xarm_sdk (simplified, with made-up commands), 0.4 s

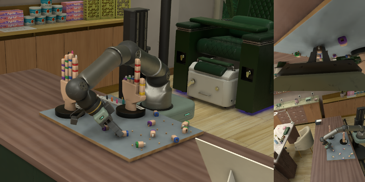R 358 -528 32, 35 57 -74, -85 52 0, 18. Base. Camera 1485 -1541 670, -68 66 -30, 69 72 3
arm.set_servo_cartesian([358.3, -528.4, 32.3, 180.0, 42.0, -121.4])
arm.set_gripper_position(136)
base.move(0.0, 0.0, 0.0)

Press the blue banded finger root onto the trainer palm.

arm.set_servo_cartesian([355.1, -531.4, 57.8, 184.5, 39.8, -115.6])
arm.set_gripper_position(3)
